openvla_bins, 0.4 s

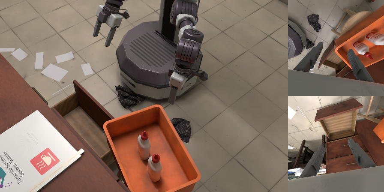R -186 -244 1380, -36 77 52, 68 60 -42, 71. L 123 -6 1228, -10 64 76, -46 65 -61, 75. Camera 1636, 4 -60 -80

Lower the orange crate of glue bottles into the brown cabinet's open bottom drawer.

114 146 94 122 120 131 157 128 146 93 120 161 173 178
